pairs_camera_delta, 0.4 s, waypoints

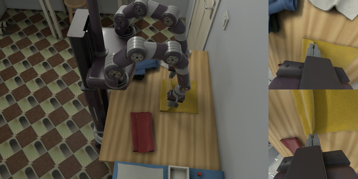R 228 92 1471, -23 54 81, 97 20 13, 6. L 255 -94 1600, -21 53 82, 97 20 12, 5. Base. Camera 2140, -1 -57 -83

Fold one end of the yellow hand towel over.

R: position x=+16 y=+18 z=+24 rotation rx=+0.1 ry=-3.3 rz=+2.3 grip=+1 | L: position x=+16 y=+17 z=+23 rotation rx=+0.3 ry=-3.3 rz=+2.2 grip=+2 | base forward=+1 left=+1 turn_left=+0.0
